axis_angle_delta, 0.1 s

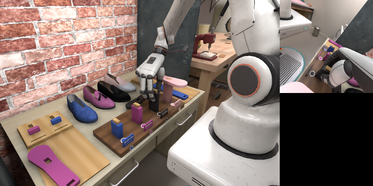R 443 -90 108, -10 1 -100, -2 100 1, 16, tips 22 47 176, 34 85 178, 8 85 177, -14 60 80, -31 59 72. Base. Camera 28 453 495, 60 -64 -48, -73 -68 0

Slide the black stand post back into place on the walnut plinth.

position: -0.1 0.0 -1.0; rotation: -0.64 0.02 0.77 0.1; gripper: 0.2; thumb: 0.2 2.6 -0.9; index: -0.2 -1.3 -0.5; middle: 0.0 -1.3 -0.5; ring: 0.0 0.0 0.0; little: 0.1 0.0 0.0
base: 0.0 0.0 0.0
